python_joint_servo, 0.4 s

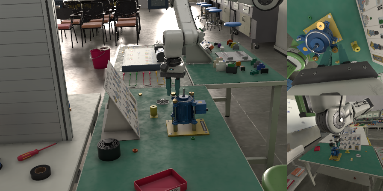R joints 32 102 -125 127 78 -55 -158, 737 104 887, 0 0 -100, 95 -30 0, 24. Torso joints 449. Base. Camera 866 1382 1369, 0 -93 -36, -100 2 -5
arm.servo_j([0.561, 1.778, -2.175, 2.214, 1.364, -0.968, -2.753])
arm.gripper.move(0.024)
torso.move(0.449)
base.move(0.000, 0.000, 0.000)

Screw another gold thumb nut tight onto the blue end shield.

arm.servo_j([0.561, 1.777, -2.175, 2.213, 1.364, -0.968, -2.755])
arm.gripper.move(0.011)
